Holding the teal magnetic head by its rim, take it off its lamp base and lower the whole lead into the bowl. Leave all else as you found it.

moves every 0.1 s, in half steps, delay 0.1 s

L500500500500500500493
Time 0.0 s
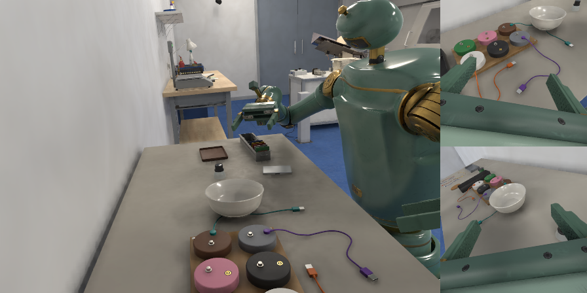C518 R519562492459527413411508545110e569583596 L565569361417537541553531579110e664587372

R500498500505504490500 L482498509502496499500
R497498499514514475495 L452498525507488495485
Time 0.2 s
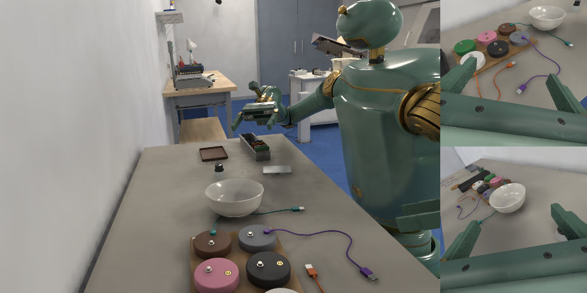C518 R519562492458529414412510546110e568583595 L564569362416537540552531580103e663587371

R494498496521522462500 L425498540510482494500
R493500492527526453493 L409498548512478493490
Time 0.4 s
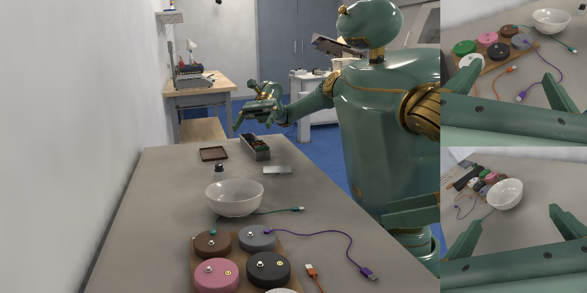C518 R518562491457541420418518554105e561579593 L556569366415538536547526584094e659588368

R490502487529526448500 L405498552513474495500
R488506479531528447488 L403500553513474495490
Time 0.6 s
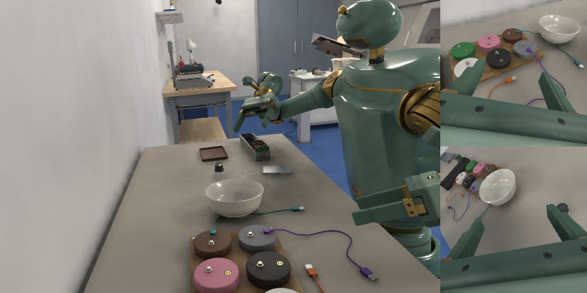C518 R517563490459557429428527564098e551572587 L545569371413538530540521589084e654587364

R486512469530526450500 L402502551513474495500
R480516459527524455484 L404506551514474492490
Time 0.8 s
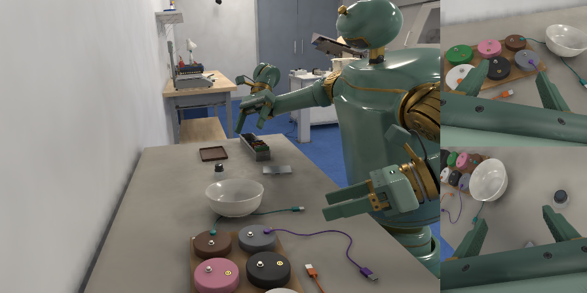C518 R515564486464572440440532574086e541564579 L534569376411539524532515594074e646584357

R473524446523522461500 L406508550516472492500e394460443
R466532436519518467484 L408510549515468490493e380436442
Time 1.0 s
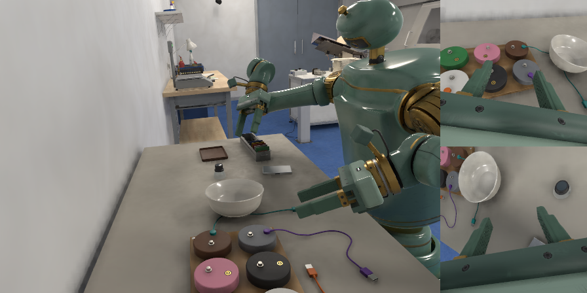C518 R512566481472582450452533581070e535559569 L524571381411541518523508597064e635580350

R469530443513512478500 L427508537513470489500e395406446
R479522463506506489500 L459506520508476488500e427404462
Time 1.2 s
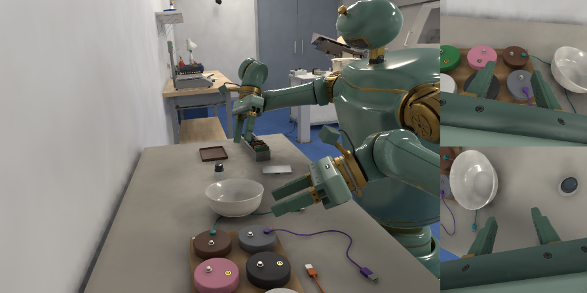C518 R509570474478587456459533585054e531557560 L515572385411544510512503599057e623570344

R488514475502502495500 L479504512506480489500e444426479
R491514478501502497500 L484504504505480490500
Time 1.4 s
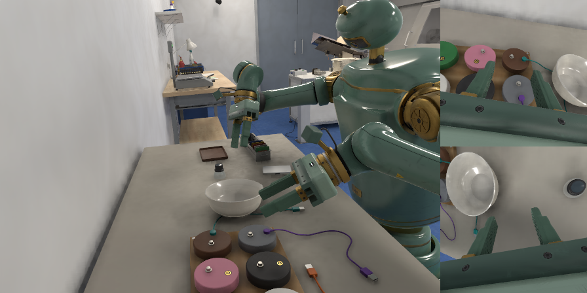C518 R507572470480588458461532586054e530557557 L512573387413549502502499600057e617562341

R487514477501502497500 L482504503505480490500e444500505
R487514477501502497500 L482506509506480487500e436506508
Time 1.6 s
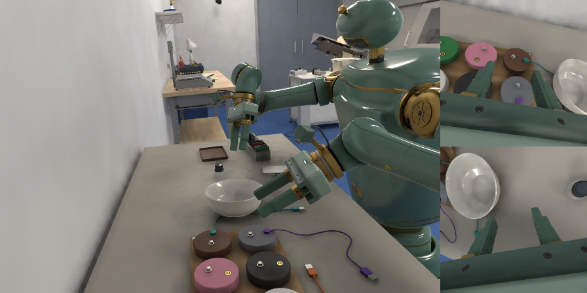C518 R506574468481589458462532587054e530557554 L511573387414551498496498600057e611561342

R489514478501502497486 L482504514506482487493e438484505
R491512482501502497500 L484502513505486490500e451458500
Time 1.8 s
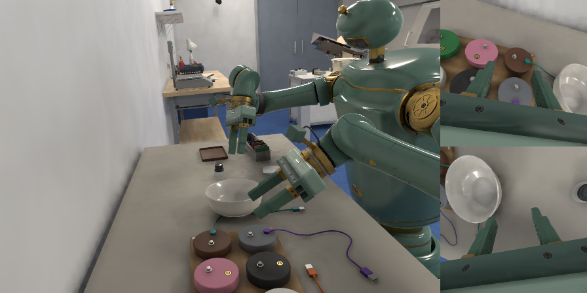C518 R504576465482590459464532587040e529557551 L508574388418556492487495599050e604560342

R492510484 L486502508505486491500e458452502
R492508484 L489504504505484490500e462456502
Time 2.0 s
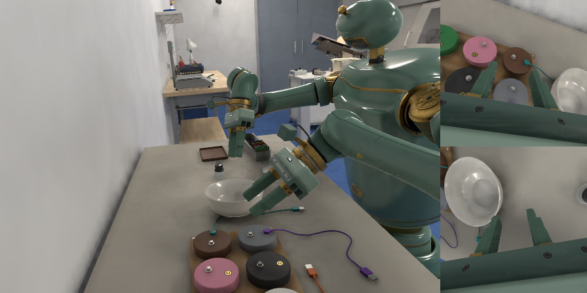C518 R503577464482590460464532588040e529558549 L506575388420559489482494598050e599555342

R493510483501502497500 L489504504503484490500e460462507
R493510483 L487502505503486490500e462472508
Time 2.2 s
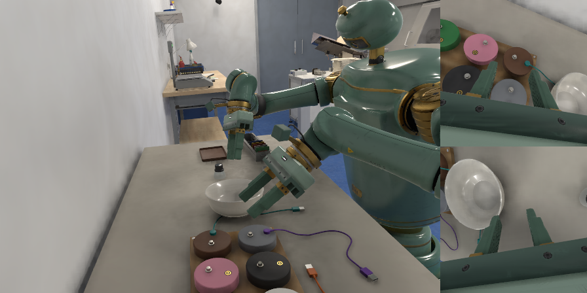C518 R503578462483590460465532588040e529558547 L505575389423562485475493597050e595551343

R492508484 L487504505505486490500e460482513
R492508484500500500500 L488504507505484490500e460486513
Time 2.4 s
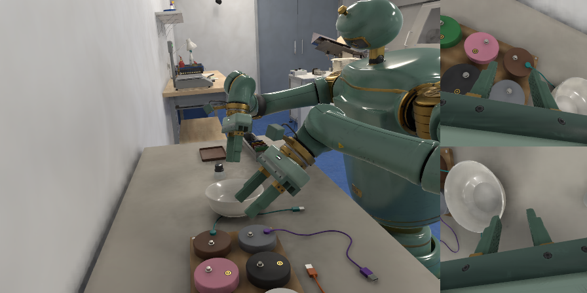C518 R502579460483590460465532588040e529558545 L504576389426565483471492596050e591549344

R490512480 L480508510507476484494e441486525
R485518474501502497500 L465516516511458474500e405478548
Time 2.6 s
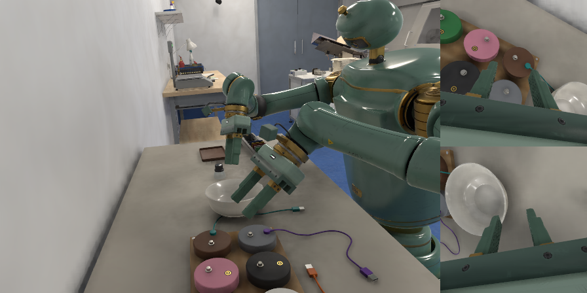C518 R500580457483590461466532588040e528558543 L501577390433571477459491591044e585547346

R482520471 L454522525517444466493e387460568
R485514478 L451522528517438461500e390446582
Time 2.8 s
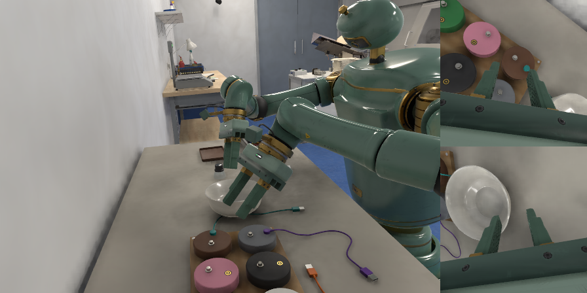C518 R498583454484591461467532589040e528559539 L495580393450581469439492579037e572544353

R496504489 L459518527516442464495e407448586
R501500497 L468514523514452471500e431456576
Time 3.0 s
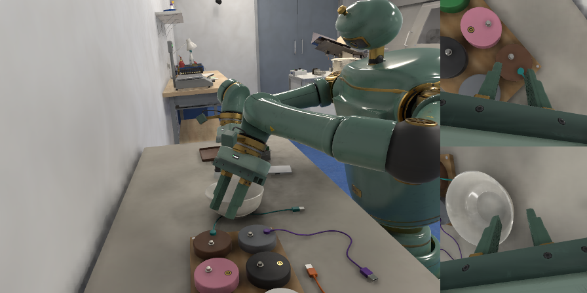C518 R498583453484591461467532589040e528559538 L491582395464587466426496567032e562538362

L476510516510466481500
L488504507505482491500
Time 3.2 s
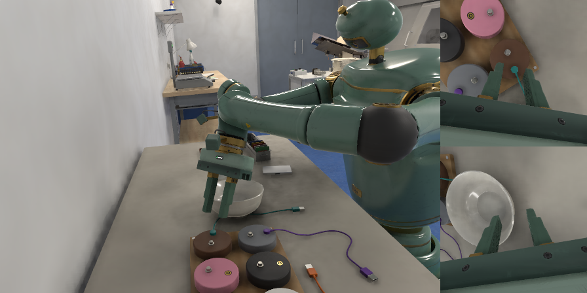C518 R498583453484591461467532589040e528559538 L488583397476591466417499556032e556535369

R502498499 L499500503501496497500
hold
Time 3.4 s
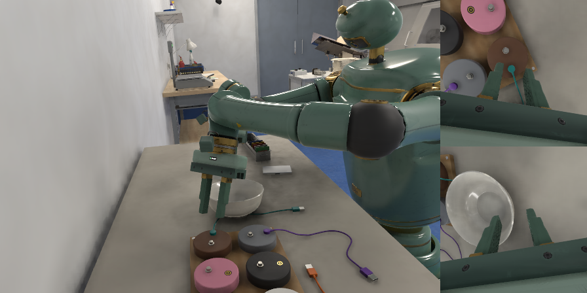C518 R498583453484591461467532589040e528559538 L488583397478591466416500554032e556535370

hold
L502500499
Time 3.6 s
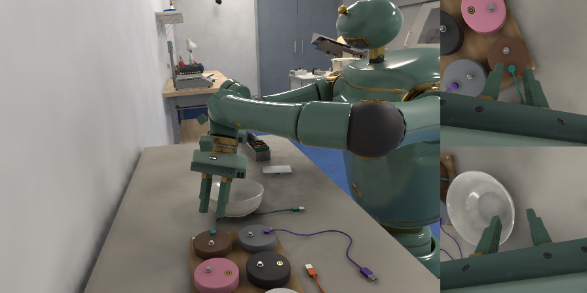C518 R498583453484591461467532589040e528559538 L488583397478591466416500555032e556535370

hold
hold
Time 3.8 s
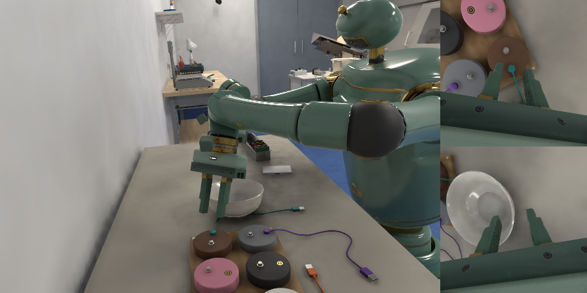C518 R498583453484591461467532589040e528559538 L488583397478591466416500555032e556535369

hold
R500512494499500498490 L497514499
R497528486 L496530495
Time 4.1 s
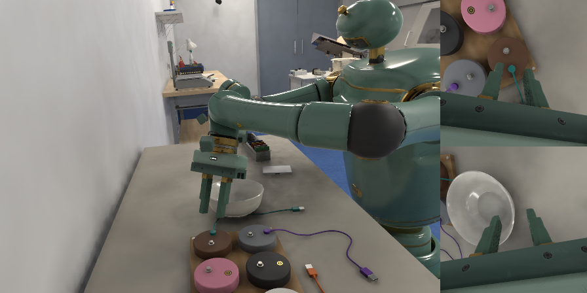C518 R498584453484591461467532589031e529560538 L488584397478591466416500555032e556535369

R493536481497500499500 L495538493
R495536481 L498536494
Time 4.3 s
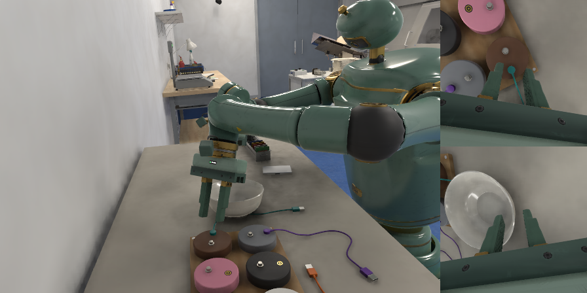C518 R497587451485591461467533588030e529562536 L487588396478591466416500555032e555538369

R497528486 L499528498
R498518490 L502520499
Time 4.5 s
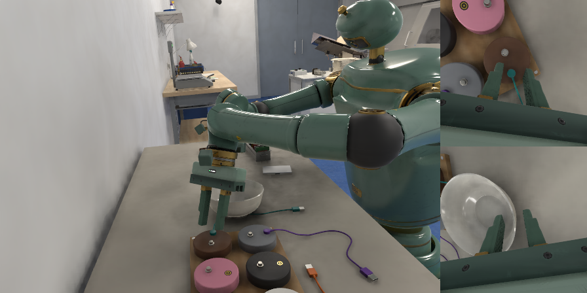C518 R496591449485590460467534588030e530564535 L487592396478591466416500555032e555540369

R499508496
hold
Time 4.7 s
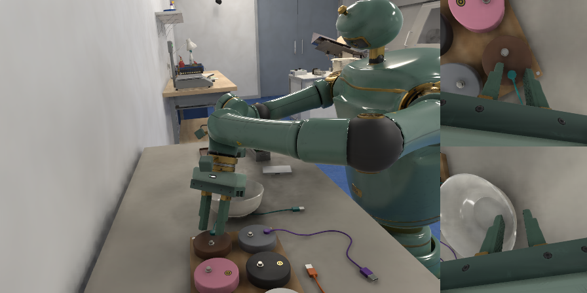C518 R496593448485590460467534588030e530565534 L487594395478591466416500555032e555541369

hold
hold
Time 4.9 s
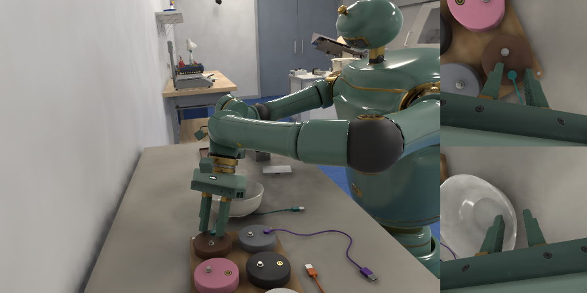C518 R496593448485590460467534588030e530565534 L487593395478591466416500555032e555541369

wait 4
R502500499500500500470 L503498501500500500468
hold
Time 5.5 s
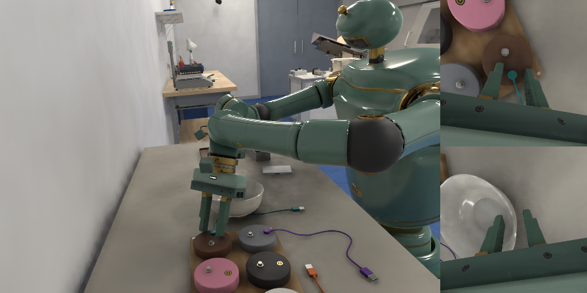C518 R496593448485590460467534588028e530565534 L487593395478591466416500555032e555541369

hold
L500498500
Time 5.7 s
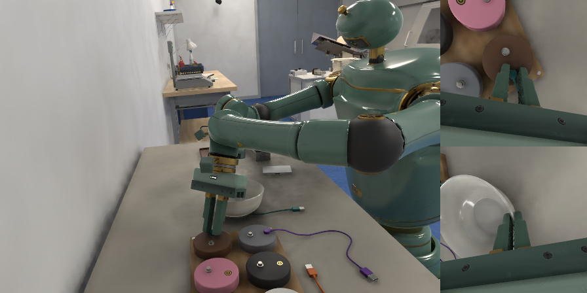C518 R496593448485590460467534588004e530565534 L487593396478591466416500555013e555541369

R500498500
R500492500
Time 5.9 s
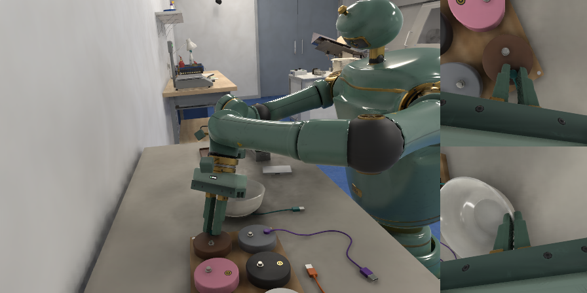C518 R496593448485590459467534588004e530565534 L487593395478591466416500555013e555541369

R501486502
R501478504
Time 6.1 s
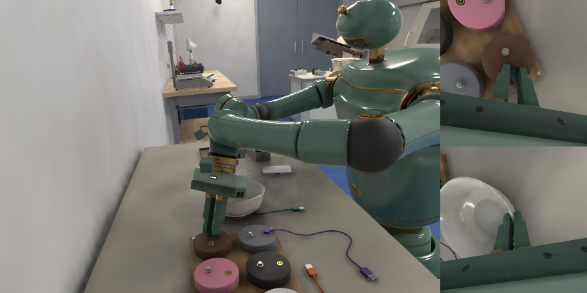C518 R496592448485591460467533588004e530564534 L487593395478591466416500555013e555541369

R501476513
R501478525
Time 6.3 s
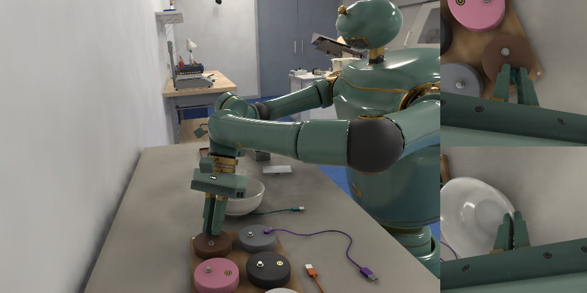C518 R496590449485591460467533588004e529562535 L487593395478591466416500555013e555541369

R499484537
R498488544
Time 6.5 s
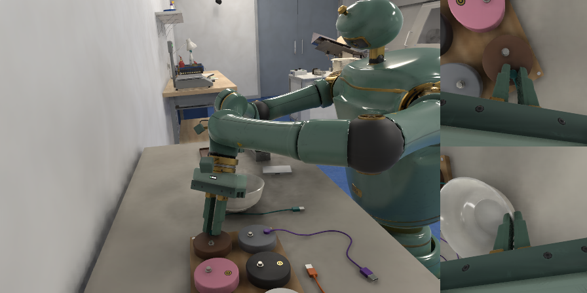C518 R496588452485590460467533588004e529562538 L487593395478591466416500555013e555541369

R497492542499500498500
R499496535
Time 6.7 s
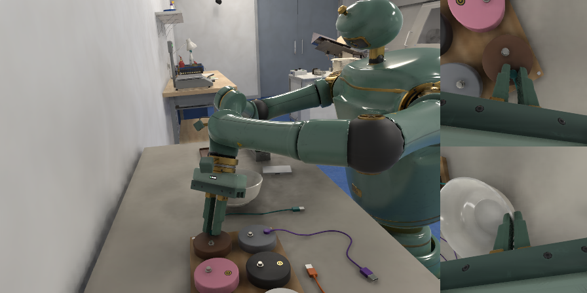C518 R495587458485591460467533588004e529562542 L487593395478591466416500555013e555541369

R500498522
hold
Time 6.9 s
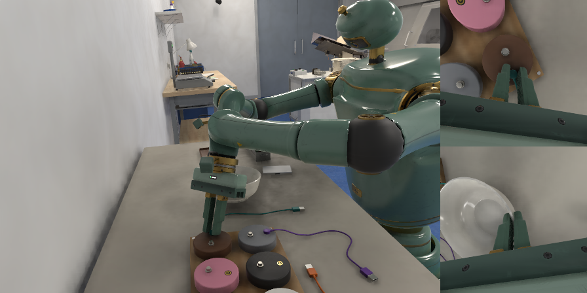C518 R495587460485591460467533588004e529562545 L487593395478591466416500555013e555541369

hold
hold
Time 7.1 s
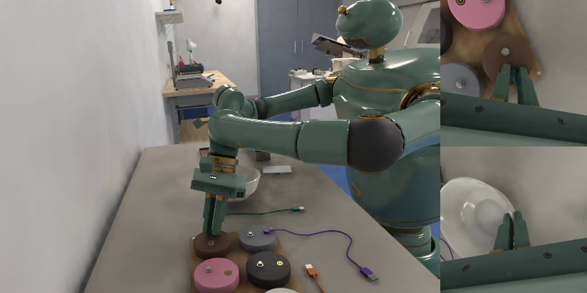C518 R495587461485591460467533588004e529562545 L487593395478591466416500555013e555541369

R503496501 L501486502
L503474501
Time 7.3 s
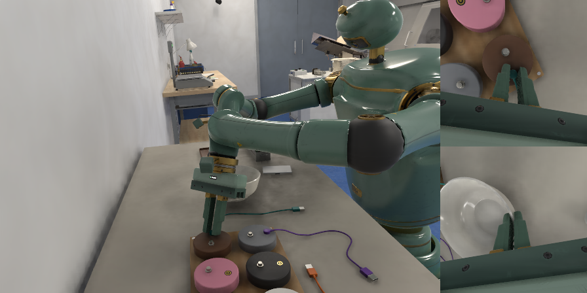C518 R495587461485591461467533588004e529562545 L487592395478591466416500555013e555540369

L509458496503500503500
L519446493507498506500
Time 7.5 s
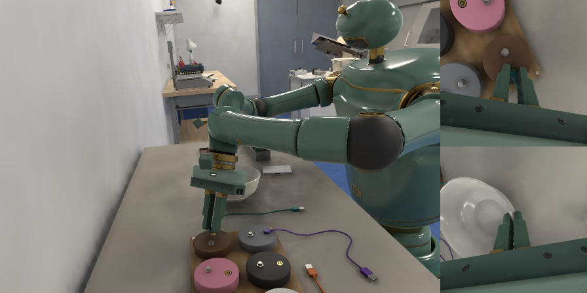C518 R495587461485591460467533588004e529562545 L487590396477591466416500555013e556538368

L542434497511496511500
L564424505513496512500
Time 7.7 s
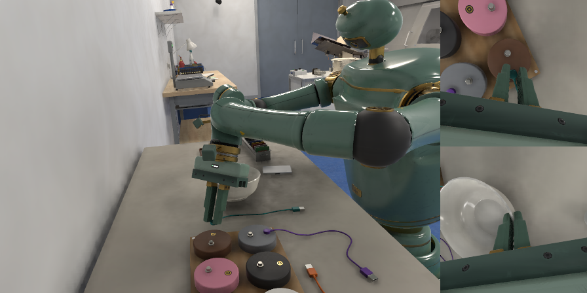C518 R495587461485591460467533588004e529562545 L491582395473592470416493554013e560535364

L578418512515496511500
L578420519515496511500
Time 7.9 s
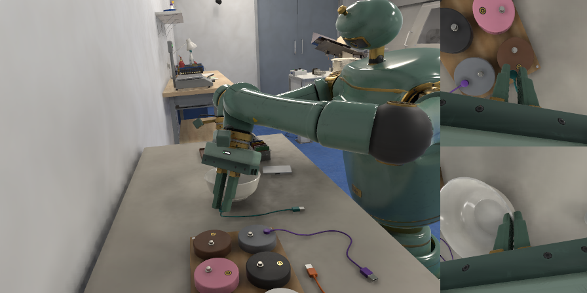C518 R495587461485591460467533588004e529562545 L497575396470592473416488553013e566532359

L577422526515496511500
R502498499 L575424533515496511500
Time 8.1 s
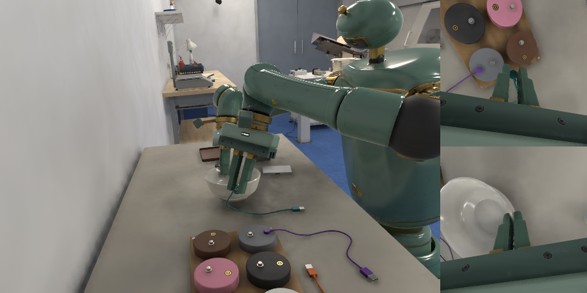C518 R495587461485591460467533588004e529562545 L506566398465591478416481551013e571530356

R500498489 L573424538515494511500
R501500476500500500500 L574422540517494511500
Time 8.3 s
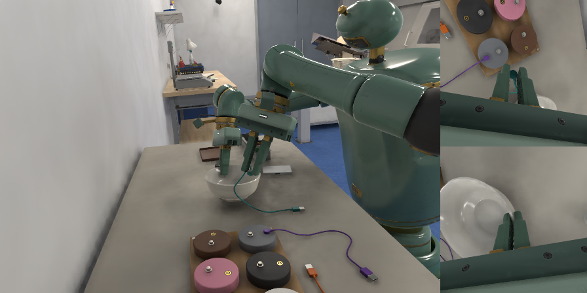C518 R495588460485591460467533588004e529562544 L515556403460590483416472547013e574527354

R503502463502500499500 L574422542517496511500
R502506456504500500500 L572426541517496511500
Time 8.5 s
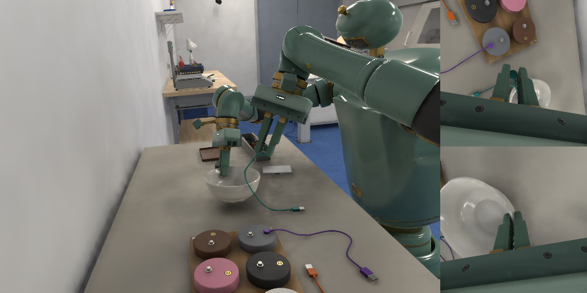C518 R495588456486591462467532589004e529561540 L523548408456589488417465544013e576524354

R502508456504500500500 L570426541517496511500
R503512463502500499500 L569424540516496509500
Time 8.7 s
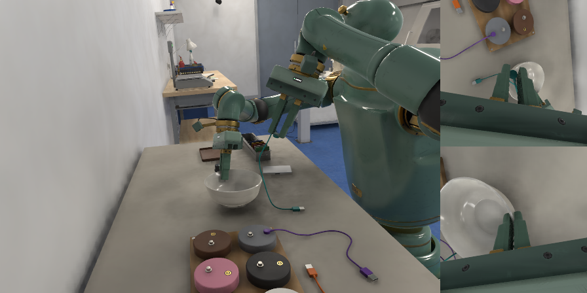C518 R495589452486592463467530589004e529560535 L529542411453588491418461541013e577521354

R503512475 L555424530514496509500
R502508489500500500500 L534424521514496508500
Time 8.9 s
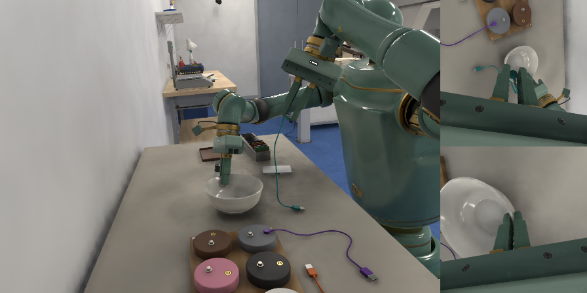C518 R495591448486592464467530590004e529560532 L535534415450587495419455538013e578517355

R500506496 L518420512
R501504497500500500524 L504416505
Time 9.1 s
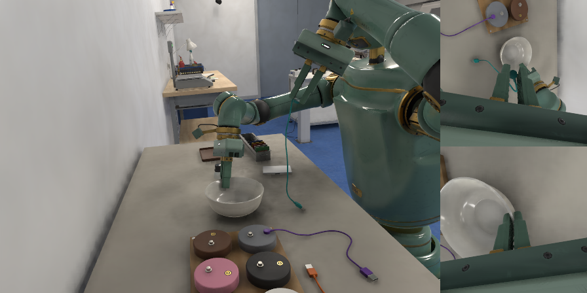C518 R495592448486593465467529590004e529560531 L538526417448585499420451534013e579513357

L493420503
L482428503
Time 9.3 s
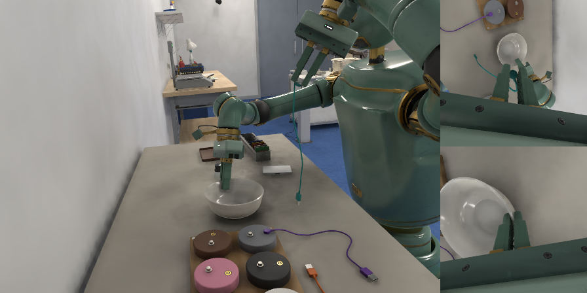C518 R495592447486593465467529590028e529560531 L538515417448586499419452534013e580507359

L457442504
R501498502 L434456507
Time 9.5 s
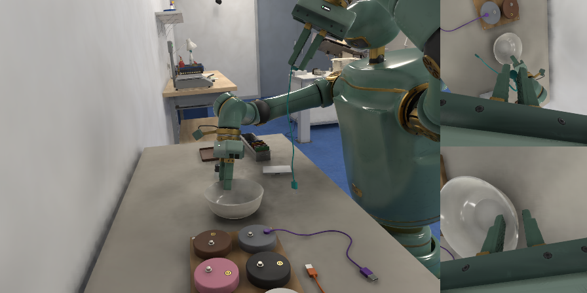C518 R495592447486593465467529590028e529561531 L534508417449586499419452534013e580503362

R501496504 L424474508
R502490506 L422486509
